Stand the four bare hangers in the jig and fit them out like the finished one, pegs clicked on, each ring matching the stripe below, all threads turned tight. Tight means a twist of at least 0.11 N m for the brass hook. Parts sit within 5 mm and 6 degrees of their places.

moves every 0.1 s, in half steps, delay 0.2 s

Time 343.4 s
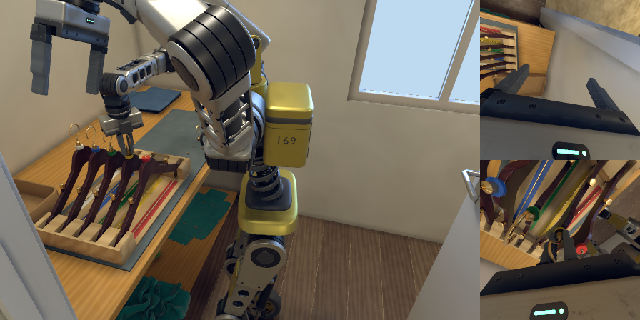C533 R414642471500600500596500527013e439590538 L429555381478592467478463410110e490531353

R502500501503620500500e500494500
R502500501501620498500
R502500501501620498500
R502500501501620498500e500492497
R502500501501620498500
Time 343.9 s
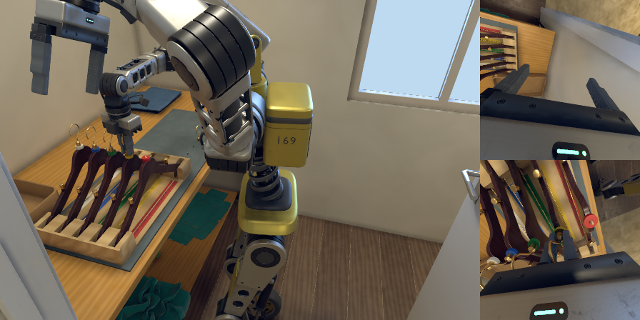C533 R414642471500600500566500425013e439589538 L429555381478592467478463410110e490531353

R502500501501620498500
R502500501501620498500
R502500501501620498500e500494500
R502500501500620500500
R500500500500620500500
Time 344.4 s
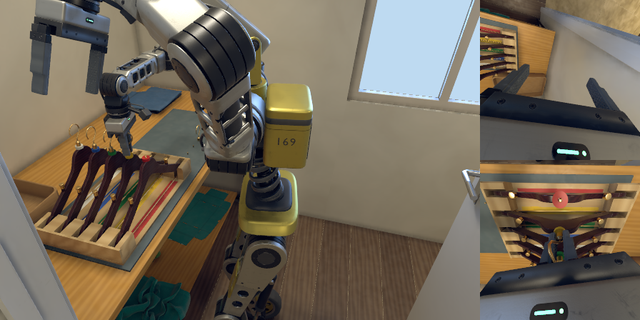C533 R414642471500600500472500404013e439588538 L429555381478592467478463410110e490531353

R500500500500620497500e500496500
R500500500498620499500
R500500500500614500500
R500500500500580500500
R500500500500542500540
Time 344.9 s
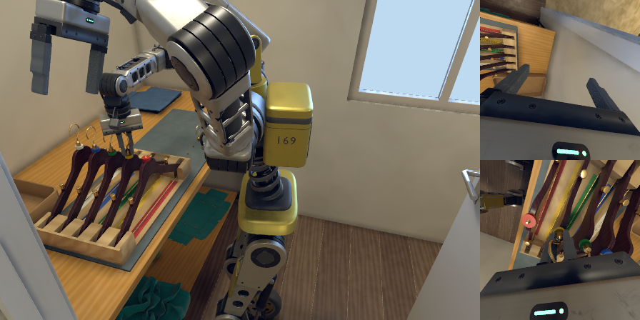C533 R414642471500600500401500483013e439587538 L429555381478592467478463410110e490531353

R500500500500518500540
R500500500500506500538
hold
hold
hold
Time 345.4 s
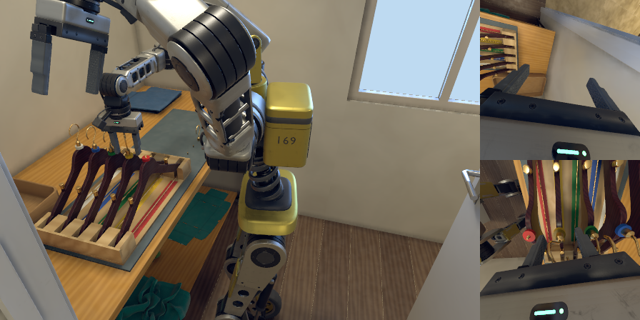C533 R414642471500600500401500513055e439587538 L429555381478592468478463410110e490531353

R500500500500450500500e500494497
R500500500500400500500
R500498500500380500500
R500498500498380499500
R500500500498380499500e500500500
R500502500500380500500
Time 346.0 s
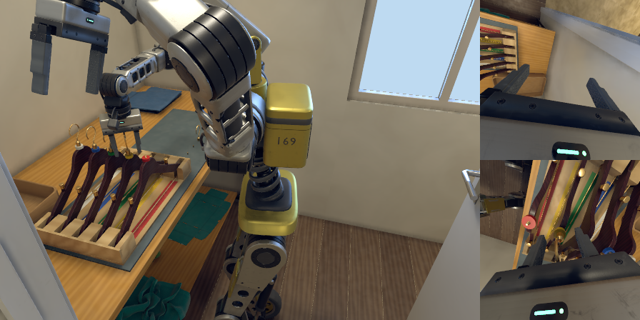C533 R414641471500600500416500446055e439587538 L429555381478592468478463410110e490531353

R500500500500380500500
R500500500500380500500
R500500500500380500500e500500500
R500500500500380500500
R500500500500380500500
